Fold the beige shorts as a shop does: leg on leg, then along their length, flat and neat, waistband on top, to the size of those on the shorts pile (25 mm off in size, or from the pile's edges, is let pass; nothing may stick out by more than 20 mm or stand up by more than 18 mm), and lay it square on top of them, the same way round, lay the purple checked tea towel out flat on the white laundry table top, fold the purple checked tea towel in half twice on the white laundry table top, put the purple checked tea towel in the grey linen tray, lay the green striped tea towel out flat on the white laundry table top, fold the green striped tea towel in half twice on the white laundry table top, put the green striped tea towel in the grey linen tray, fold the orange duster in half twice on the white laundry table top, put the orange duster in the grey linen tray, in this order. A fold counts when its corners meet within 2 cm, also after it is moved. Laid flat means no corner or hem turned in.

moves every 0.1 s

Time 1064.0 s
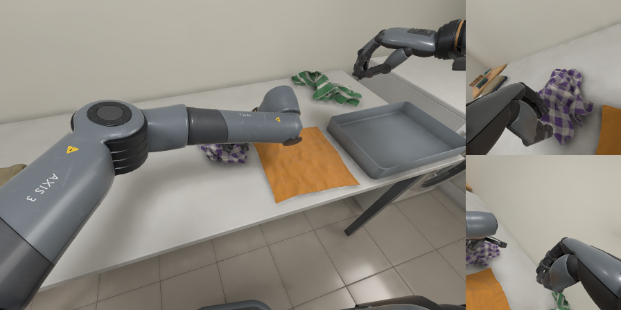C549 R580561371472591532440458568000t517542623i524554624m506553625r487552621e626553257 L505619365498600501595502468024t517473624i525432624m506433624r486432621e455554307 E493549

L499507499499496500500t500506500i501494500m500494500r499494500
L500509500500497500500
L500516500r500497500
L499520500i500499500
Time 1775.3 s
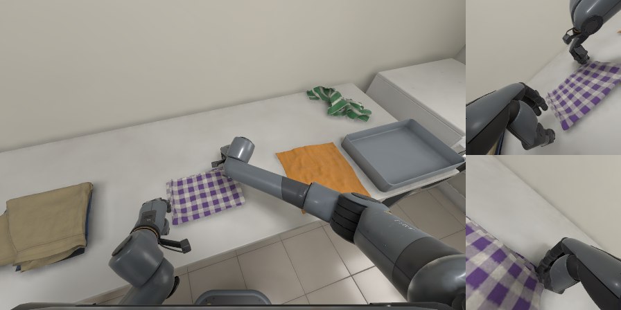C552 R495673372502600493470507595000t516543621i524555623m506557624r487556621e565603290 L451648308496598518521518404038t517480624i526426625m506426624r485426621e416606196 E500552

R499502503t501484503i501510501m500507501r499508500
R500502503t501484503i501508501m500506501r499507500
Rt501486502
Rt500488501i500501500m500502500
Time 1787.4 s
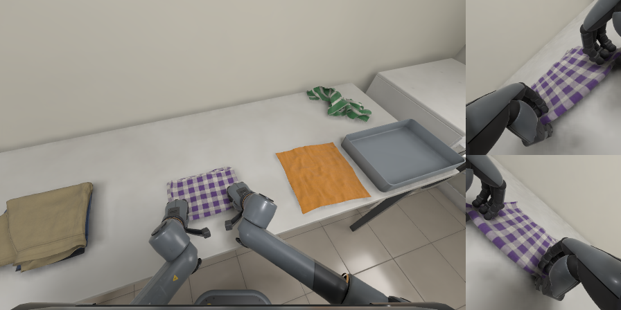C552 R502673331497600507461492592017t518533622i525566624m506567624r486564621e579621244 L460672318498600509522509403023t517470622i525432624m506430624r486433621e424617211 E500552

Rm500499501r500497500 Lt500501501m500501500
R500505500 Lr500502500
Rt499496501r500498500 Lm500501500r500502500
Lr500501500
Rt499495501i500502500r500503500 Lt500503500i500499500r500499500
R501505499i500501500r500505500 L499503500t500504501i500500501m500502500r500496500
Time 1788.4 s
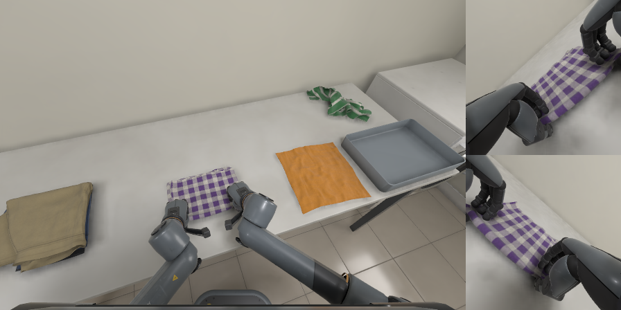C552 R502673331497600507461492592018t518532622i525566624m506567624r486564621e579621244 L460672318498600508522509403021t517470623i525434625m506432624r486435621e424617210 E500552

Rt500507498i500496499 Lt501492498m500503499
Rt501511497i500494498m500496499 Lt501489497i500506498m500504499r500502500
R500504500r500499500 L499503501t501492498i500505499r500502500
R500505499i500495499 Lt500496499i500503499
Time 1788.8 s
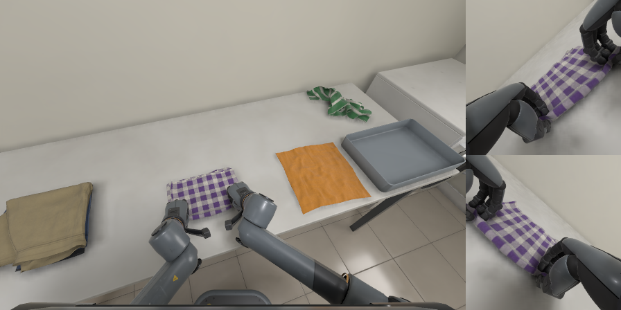C552 R502673331497600507461492592008t518539621i525561623m506564623r486562621e579621244 L460672318498600509522509403008t518462621i525438623m506436623r486439621e424617210 E500552

Rt500504499r500499500 Lt500499500i500502500
L500503499t500501500r500501500
R501504499t500501500i500498500r500499500 Lt500502501i500501501m500500501
Rt500500501i500499500m500498500r500499500 L499504499t499503501i500500501r500501500
R501505499t500499501 Lt499503501
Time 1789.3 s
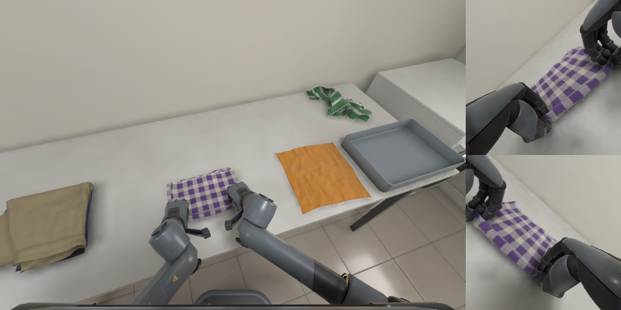C552 R502673331497600507461492592007t518538621i525561623m506563623r486560621e579621244 L460672318498600509522509403009t517464622i525439624m506437624r486440621e424617210 E500552

Rt500502500i500498500r500499500 Lt499500500i500501500r500502500
Rm500498500r500498500
Rt501507498i500495499m500497500 L499504500t500497499i500502499m500501499
Rm500496500 Lt501495499i500503499m500502500
Rt501511496i499493498m500495499r500499500 Lt501490497i500506498m500503499
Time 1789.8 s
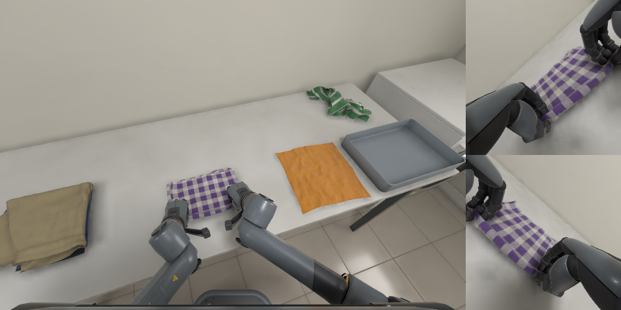C552 R502673331496600508461492592005t518540621i525560623m506563624r486558621e579621244 L459672318498600509522509403007t517462622i525440624m506438624r486442621e424617210 E500552

Ri499493498m500495499r500499500 Lt502487496i499508498m500504499
Rt502515494i499490497m500494498 Lt502483493i499511496m500505498r500501500
R501505499r500499500
Rt502518492i499488496m500494498r500499500 Lt503482492i499513496m500505499
Rm500494498r500498500 Lt503482492r500501500
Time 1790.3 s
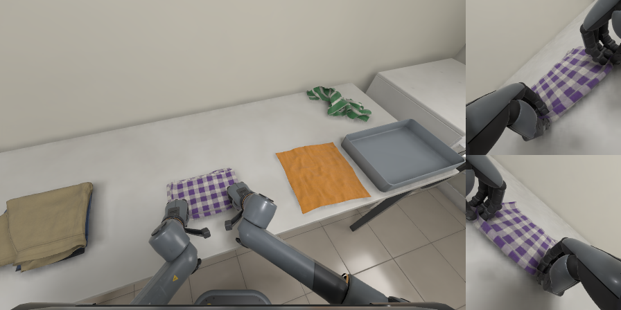C552 R502673331496600508461492592001t517542621i525558624m506559623r487557621e579621244 L459672318498600509522509403001t517458621i525441624m506441624r487443621e424617211 E500552

Rt503519491i499487495m500494498 Lt503481491i499514495m500505498
Rm500493498 Lt503480491i499515494m500506497r500502500
Ri499487495r500499500 L500504499
Lm500506498
R501504500t503520491r500499500 Lr500501500
Ri499487495
R501505500 Li499516494r500501500
Ri499486495r500499500
hold
Rm500493498 Lm500507497
hold
R501502500t503521491m500492498r500499500 L499501500
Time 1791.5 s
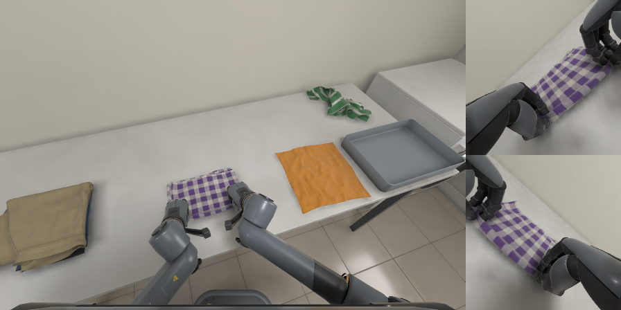C552 R502673331497600507461492592000t517541621i524557624m506559624r487555621e579621244 L460672318498600509522509403000t517458621i525441624m506441624r487445621e424617210 E500552

R501496500500501500500m500492497 L499495500500500500500t503480491
R500488502502501501500 L499487501501500500500
R499480503503500501500t503521490i499485494r500499500 L498479503502500501500r500501500
R499475504503500501500t503521490r500499500 L498475504503500501500
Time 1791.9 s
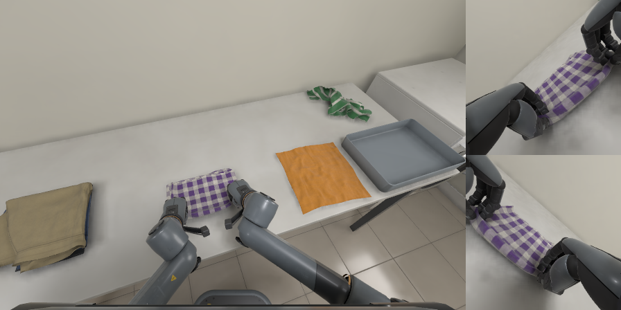C552 R502667331496599510462489592000t517542621i524558624m506558624r487554621e580620243 L459666318498599510522511403000t516457621i525441624m506441624r487445621e424616209 E500552

R499475506504500501500 L498474506504500501500t504480491
R498476507504500502500 L498475507504500501500
R497476509504500502500m500492496 L497476509505500501500
R496476510505500502500 L497477511505500501500i499516494e496501506
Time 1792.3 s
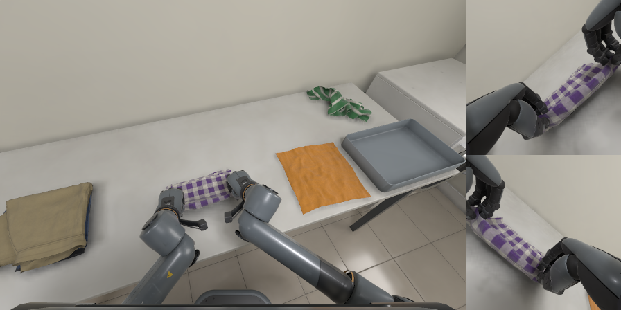C552 R501656335493599516462483591000t517542621i524557624m506558624r487553621e580620245 L458655321496598517521517404000t517457621i525441624m506441624r487446621e423616210 E500552

R496476512506500502500 L496477512505500501500e495501508
R496477514505500502500 L495477513505500501500t504480490
R495478515505500502500 L495478515506500501500t504479490m500508497
R495480515505500502500 L496479516506500501500
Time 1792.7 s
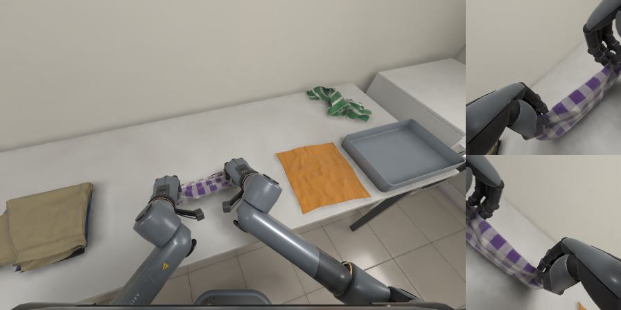C552 R499646341490597523463475589000t517542621i524557624m506558624r487553621e579620248 L456645328495597525521525406000t517457621i525442625m506441624r487446621e422617213 E500552

R495480516505500503500 L495480516506500502500r500501500
R495482517506500503500e497499512 L495482517506500502500
R494483517506500502500e497499512 L494484517506500501500
R494484517506500502500e495499511 L494484518506500501500
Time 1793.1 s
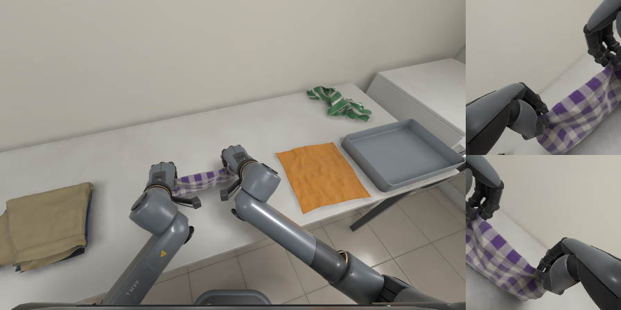C552 R496638348487594531464466587000t517542621i524557624m506558624r487553621e577620253 L454637335493594533520534408000t516457621i525442625m506441624r487446621e422619218 E500552

R494484519507500503500e494499510 L494485518507500502500
R494486520507500503500 L493485520507500502500
R494486521507500503500 L493486521507500501500
R493487522507500503500 L493487522507500501500
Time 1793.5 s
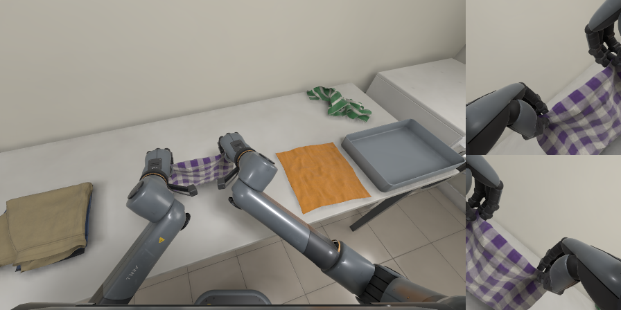C552 R494631358483590541466456583000t517543621i524557624m506558624r487553621e574619258 L451630344491590543520544412000t517457621i525442625m506441624r487446621e421620224 E500552

R492488522507500503500 L493488523507500502500
R493490522506500503500 L493490523507500502500e496501515
R493492523506500503500 L492492523508500502500e496500514
R493495523507500503500 L492495522507500502500
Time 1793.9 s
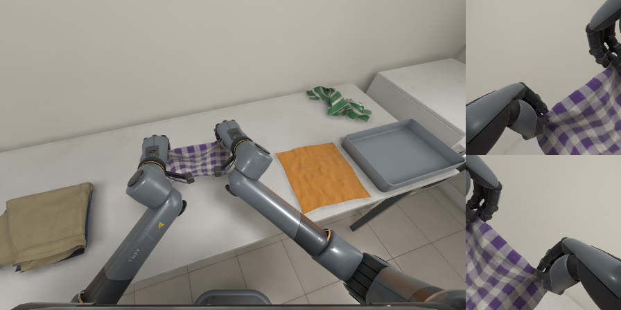C552 R490627368479585549468447578000t517543621i524557624m506558624r487553621e569619263 L447626355488584552518554418000t517457621i525441625m506441624r487446621e420620231 E500552

R493497523507500503500 L492498522506500501500
R493499523506500502500e489497512 L492499523506500501500
R493499524506500502500e493494516 L493499524507500501500
R493499524506501503500e493493517 L492499524506500501500
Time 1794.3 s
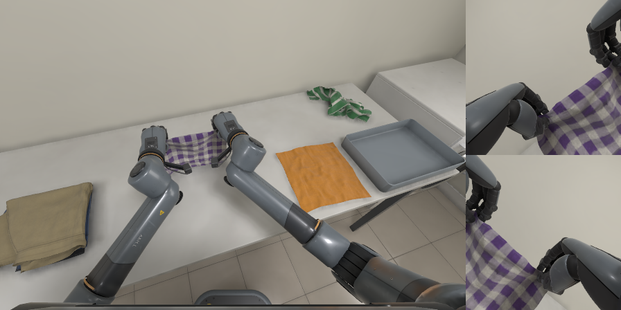C552 R487626379477579557470439573000t517543621i524558624m506558624r487553621e565617269 L444625366487579560517561423000t517457621i525441625m506441624r487446621e420621237 E500552

R493499524506500503500e491494516 L492499524506500502500
R493499523505500502500e490494515 L492500523506500502500
R494500521505500502500e490494514 L493500520505500501500
R495500517504500502500e491494511 L495499516504500501500
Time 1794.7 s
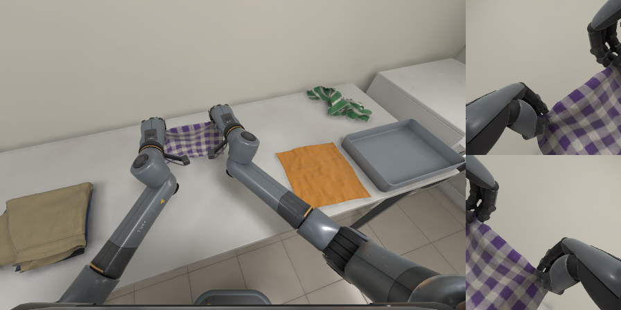C552 R484625388474574562472433569000t517543621i524558624m506558624r487553621e561614275 L441624375485574565516567428000t517457621i525441625m506441624r487446621e421621244 E500552

R496500512503500501500e493496507 L496500512503500500500
R498499506502500501500 L498500507502500500500
L499500502
R500499500
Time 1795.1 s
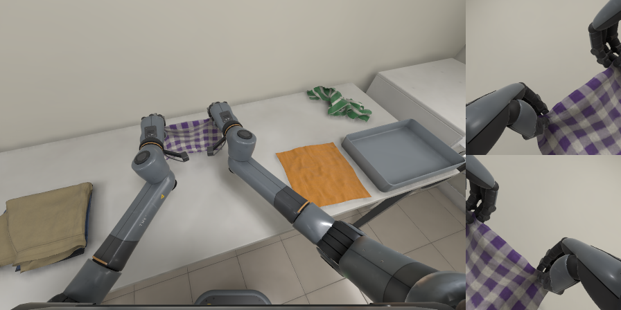C552 R482625393473571565473430566000t517543621i524558624m506558624r487553621e558613277 L440624380484572568516570430000t517457621i525441625m506441624r487446621e422621246 E500552

hold
hold
hold
hold
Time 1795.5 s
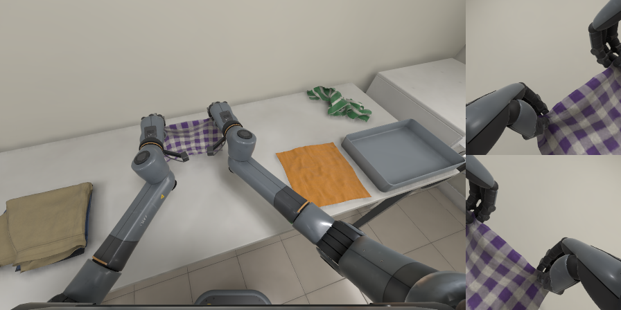C552 R482625393473571565473430566000t517543621i524558624m506558624r487553621e558613277 L440624380485572568516570430000t517457621i525441625m506441624r487446621e422621246 E500552

hold
hold
hold
hold
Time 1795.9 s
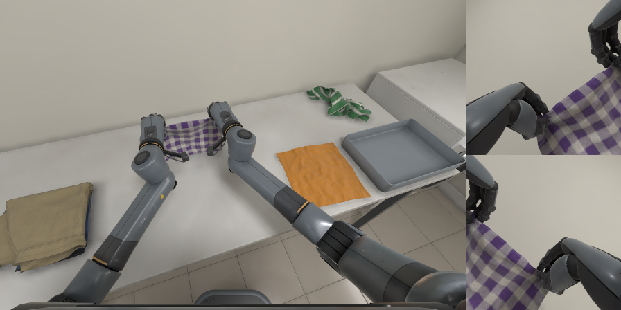C552 R482625393473571565473430566000t517543621i524558624m506558624r487553621e558613278 L440624380485572568516570430000t517457621i525441625m506441624r487446621e422621246 E500552

hold
hold
hold
hold
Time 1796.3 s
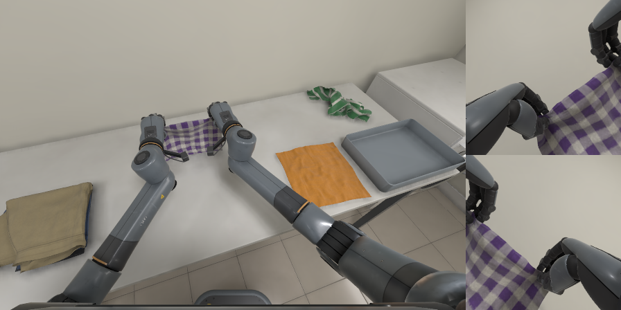C552 R482625393473571565473430566000t517543621i524558624m506558624r487553621e558613277 L440624380485572568516570430000t517457621i525441625m506441624r487446621e422621246 E500552

hold
hold
hold
hold
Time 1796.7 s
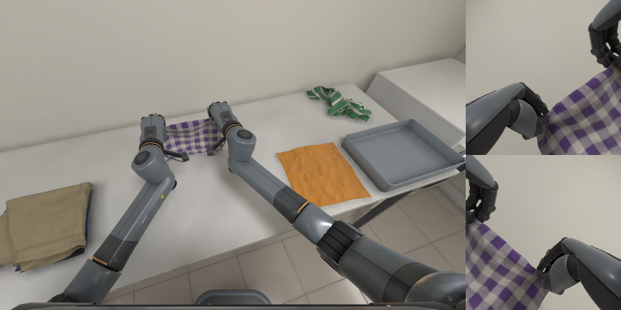C552 R482625393473571565473430566000t517543621i524558624m506558624r487553621e558613277 L440624380485572568516570430000t517457621i525441625m506441624r487446621e422621246 E500552

hold
hold
hold
hold
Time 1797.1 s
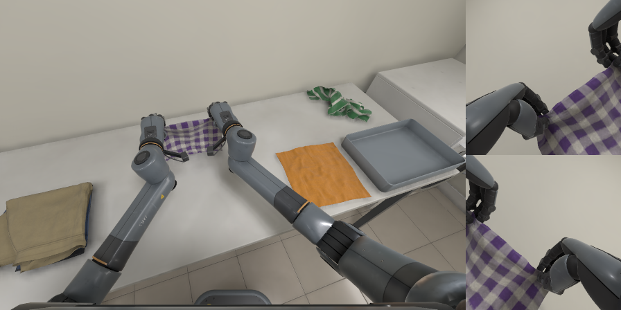C552 R482625393473571565473430566000t517543621i524558624m506558624r487553621e558613277 L440624380485572568516570430000t517457621i525441625m506441624r487446621e422621246 E500552

hold
hold
hold
hold
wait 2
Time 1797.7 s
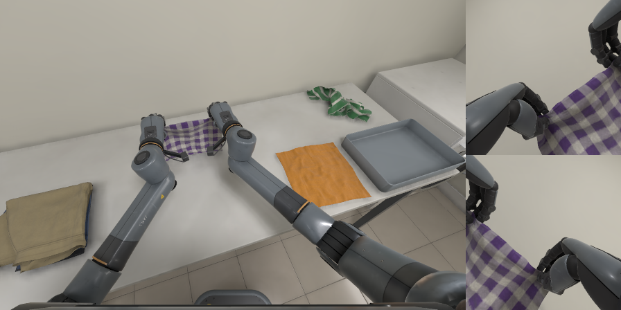C552 R482625393473571565473430566000t517543621i524558624m506558624r487553621e558613277 L440624380485572568516570430000t517457621i525441625m506441624r487446621e422621246 E500552

R501502497 L501502497
R502504493e508500498 L503504494
R504506489e513500497 L504506490501501500500
R505507487m500492497e511503493 L505507487
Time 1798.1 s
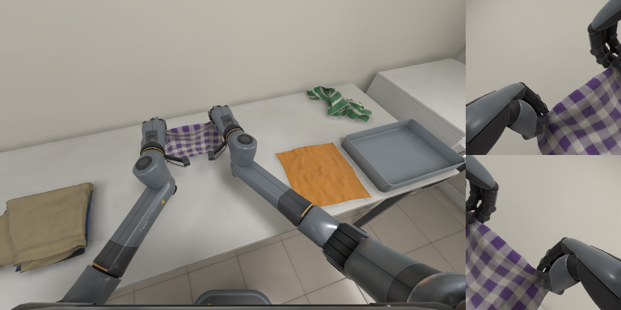C552 R483628389473571565473430566000t517543621i524558624m506558624r487553621e561614276 L441627376485571569515570431000t517457621i525441625m506441624r487446621e422621243 E500552

R505508486 L505507486
R505506485 L505507485
R505505484500499500500t503521490r500499500 L505506485
R505505484 L505504484
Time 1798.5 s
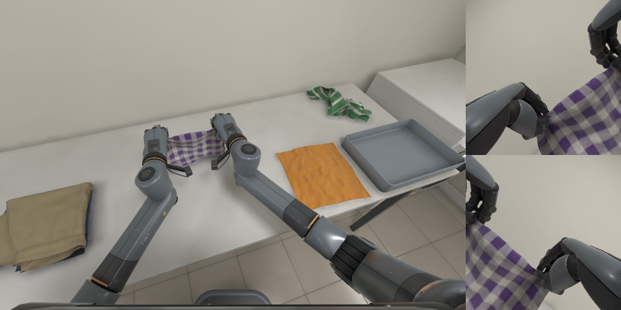C552 R486630383473571565473430566000t517543621i524558624m506558625r487553621e565616271 L443629370485571569515570431000t517457621i525441625m506441624r487446621e424622237 E500552

R505505485 L505504484
R505504484 L506504484
R504504484 L505504485
R504505485 L505505485
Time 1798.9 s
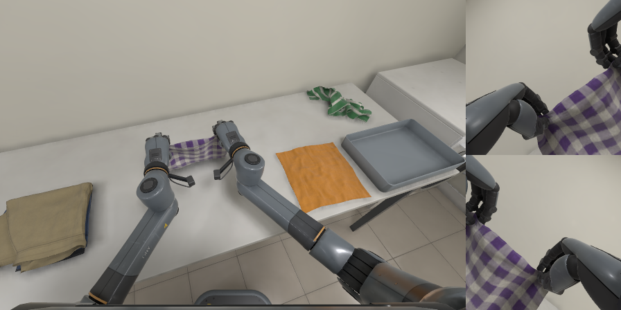C552 R487632377473571565473430566000t517543621i524558624m506558625r487552621e568619265 L445631364485571569515570431000t517457621i525441625m506441624r487446621e424622230 E500552

R505506485e507503488 L505505485
R505506485e507503487 L505506485
R505507485e505504486 L505507485
R505507485e504504485 L505507485
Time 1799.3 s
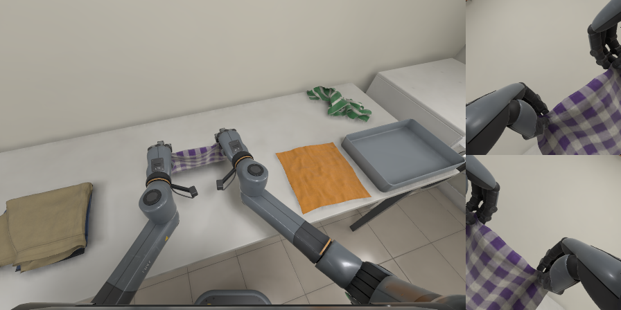C552 R490635369473571565473430566000t517543621i524558624m506558625r487552621e570620259 L447634356485571569515570431000t517457621i525441625m506441624r487446621e425621224 E500552

R504507486e504503485 L504507486
R504507486e503503486 L504508486
R505508486e503503485 L505508486
R505509487e502502485 L505509486
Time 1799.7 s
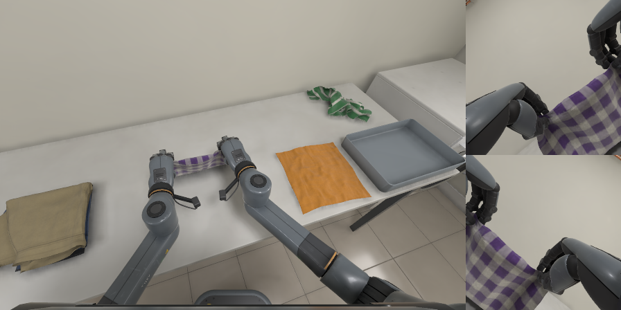C552 R492638363473571565473429566000t517543621i524558624m506558625r487552621e572621252 L449637350485571569516570431000t517457621i525441625m506441624r487446621e425620218 E500552

R504510487e502502486 L504509487501500500500
R504510487 L504510488
R504510488 L504510488
R504510488 L504510487
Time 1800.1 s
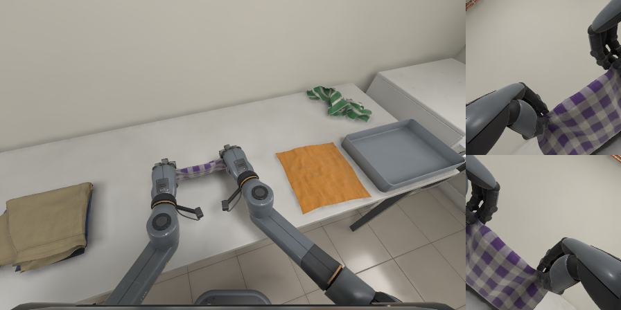C552 R493642358473571565473430566000t517543621i524558624m506558625r487552621e572622245 L451641345485570569516571431000t517457621i525441625m506441624r487446621e424618214 E500552

R504511487 L504511487
R504511488 L504511488
R504511489 L504511488
R504511488 L504511488
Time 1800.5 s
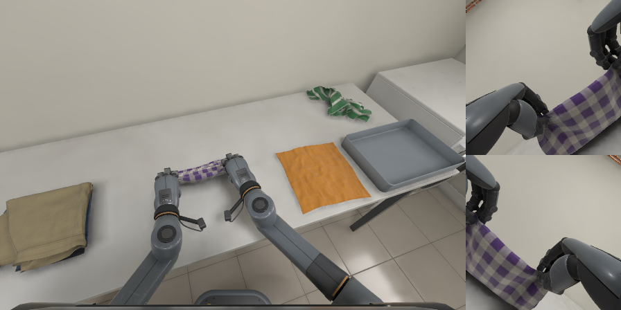C552 R495648352473571565473429565000t517543621i524558624m506558625r487552621e575622241 L453647339485571569516571431000t517457621i525441625m506441624r487446621e423617211 E500552

R504512488 L504512489
R504511488 L503511489
R504512489 L504511488
R504512489 L504512488
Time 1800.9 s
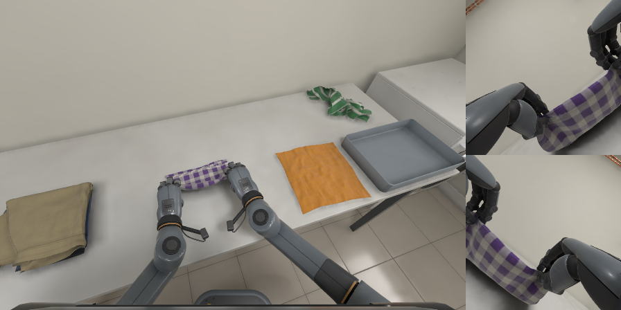C552 R497653347473571565473429565000t517543621i524558624m506558625r487552621e579621240 L455652334485571569516571431000t517457621i525441625m506441624r487446621e422616209 E500552

R504512489 L503512489
R503512489 L504512489
R503512489 L504512488
R504512488 L503512488
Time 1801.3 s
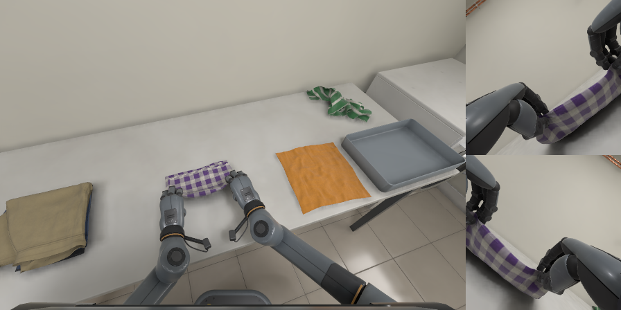C552 R498658342472571565473429565000t517543621i524558624m506558625r487552621e583619239 L456657329485571569516571431000t517457621i525441625m506441624r487446621e420614207 E500552

R504512488 L504512489
R504512488 L504511489
R504511489 L504511488
R503511488 L504511488
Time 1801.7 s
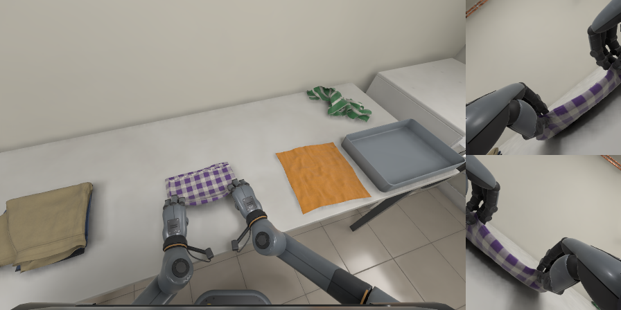C552 R500663337472571565473429565000t517543621i524558624m506558625r487552621e586618238 L458662324485571569516571431000t517457621i525441625m506441624r487446621e420614206 E500552

R504510488500500499500 L504510488
R504510488 L504510487
R504509489 L504509488
R504508490 L503508490
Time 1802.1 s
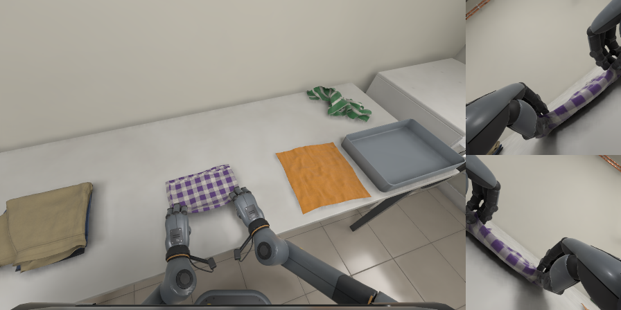C552 R502667332473571565472429565000t517543621i524558624m506558625r487552621e588617237 L459666318485571569516571431000t517457621i525441625m506441624r487446621e420613205 E500552

R503506492 L502506493
R501504494 L502503495
L501501497
hold
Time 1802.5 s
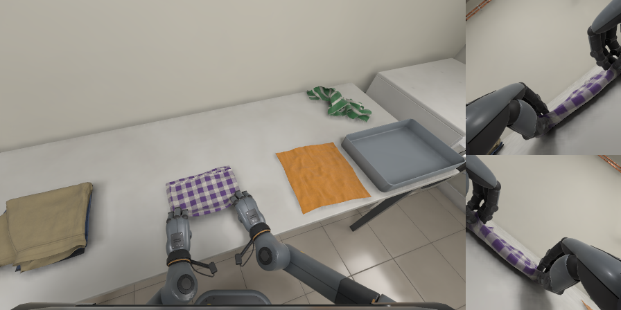C552 R502669329473571565472430565000t517543621i524558624m506558625r487552621e589616236 L460668316485571569516571431000t517457621i525441625m506441624r487446621e419613205 E500552

hold
R500495502499500500500 L499495502499501500500
R499489505497500499500 L499489505497501500500
R497482507496500498500 L498483507495500499500
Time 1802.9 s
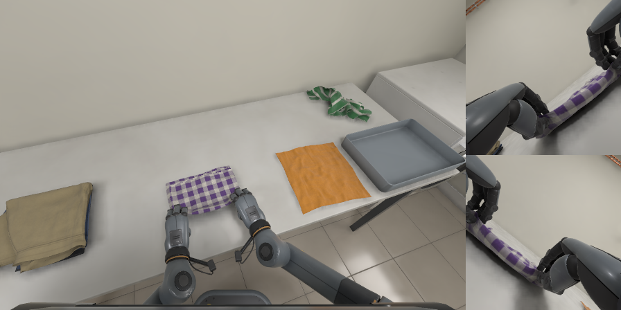C552 R502666331474573563472432568000t517543621i524558624m506558625r487552621e589617235 L460665318485573567515568429000t517457621i525441625m506441624r487446621e419612204 E500552

R496477509495500498500 L497478509494499499500
R496477511494501498500 L496476511494500499500
R496476512495501498500 L496477512494500498500
R496476513496500498500 L496478513494500498500
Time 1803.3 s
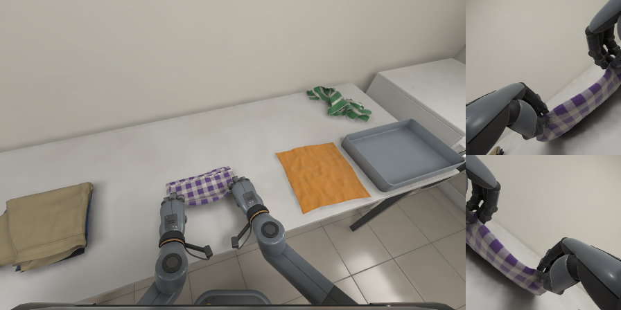C552 R501655336476579557471438573000t517543621i524557624m506557625r487552621e579620226 L458655323487579560517561423000t517457621i525441625m506441624r487446621e424612200 E500552

R496477514495500497500e499502514 L495479513494500499500
R496479515493500496500 L496479514493499499500
R496480515492500496500 L496478516492499499500
R496480515491500496500 L495478516491500499500
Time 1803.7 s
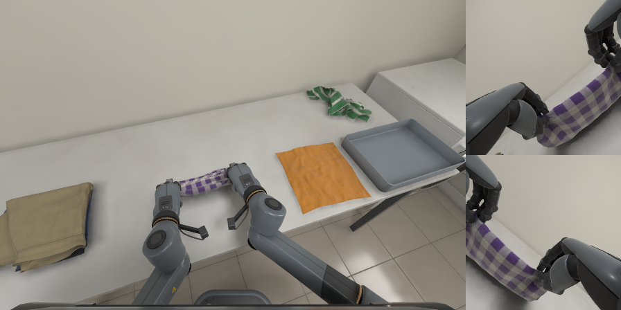C552 R499646342480585548467448579000t517543621i524557624m506557624r487552621e582620238 L456645329489586550519552416000t516457621i525442625m506441624r487446621e430614201 E500552

R494478516491500496500 L494478516491500498500
R493478516491500496500 L494479517491500498500
R494479517491501496500 L494480518491499498500
R494480519491501497500 L494480518490499498500
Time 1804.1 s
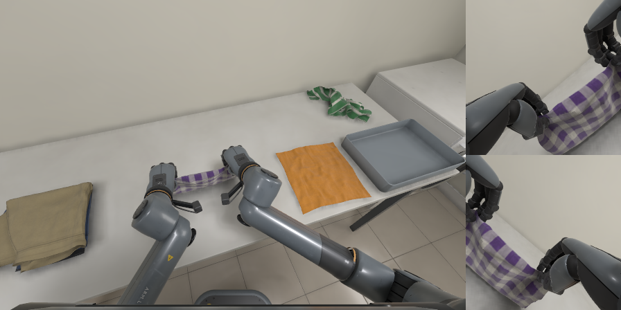C552 R496637349485592536465461585000t517543621i524557624m506557624r487552621e583617255 L454636336492592538520539410000t516457621i525442625m506441624r487446621e431619211 E500552

R494480520492500497500 L495481519490500498500
R494482519492500496500 L494483519491500498500
R493484519491500496500 L493484519491500498500
R493487520491500497500 L493486520491500498500e499504541
